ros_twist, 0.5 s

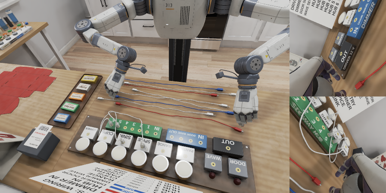R 540 -267 886, -3 -40 -91, 100 -8 0, 14, tips 15 26 125, 15 67 126, 6 43 74, -10 40 66, -21 39 60. L 588 330 887, 13 38 -92, -95 31 0, 14, tips 15 -27 125, 15 -67 125, 7 -43 74, -10 -40 66, -21 -39 59. Base. Camera 1011 91 1485, -61 -25 -75, -25 96 -12

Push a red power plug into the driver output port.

right_twist: {linear: {x: 0.002, y: 0.006, z: -0.077}, angular: {x: -0.56, y: 0.05, z: 0.00}}
right_gripper: {position: 0.014}
right_thumb: {thumb_x: 0.000, thumb_y: 0.000, thumb_z: 0.000}
right_index: {index_x: 0.000, index_y: 0.000, index_z: 0.000}
right_middle: {middle_x: 0.000, middle_y: 0.000, middle_z: 0.000}
right_ring: {ring_x: 0.000, ring_y: 0.000, ring_z: 0.000}
right_little: {little_x: 0.000, little_y: 0.000, little_z: 0.000}
left_twist: {linear: {x: -0.004, y: -0.004, z: -0.076}, angular: {x: 0.53, y: -0.18, z: -0.03}}
left_gripper: {position: 0.014}
left_thumb: {thumb_x: 0.000, thumb_y: 0.000, thumb_z: 0.000}
left_index: {index_x: 0.000, index_y: 0.000, index_z: 0.000}
left_middle: {middle_x: 0.000, middle_y: 0.000, middle_z: 0.000}
left_ring: {ring_x: 0.000, ring_y: 0.000, ring_z: 0.000}
left_little: {little_x: 0.000, little_y: 0.000, little_z: 0.000}
cmd_vel: {linear: {x: 0.000, y: 0.000}, angular: {z: 0.000}}
